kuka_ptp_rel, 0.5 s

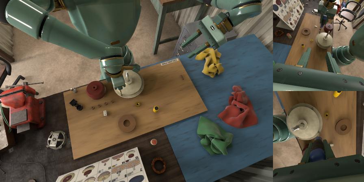R joints 133 10 -132 97 144 -66 172, 484 -63 215, 0 1 -100, 100 -2 0, 29. L joints 85 57 -51 92 156 -110 -15, 501 237 359, -1 -71 -70, -100 1 0, 45. Torso joints 290. Base. Camera 770 -78 801, -36 13 -93, 34 94 0

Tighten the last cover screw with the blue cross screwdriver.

R: PTP_REL {A1 -0.62, A2 2.03, A3 3.34, A4 0.51, A5 -1.18, A6 -3.80, A7 -9.11}
R: GRIP(18.9)
L: PTP_REL {A1 -0.04, A2 0.03, A3 0.01, A4 0.06, A5 -0.02, A6 0.04, A7 -0.01}
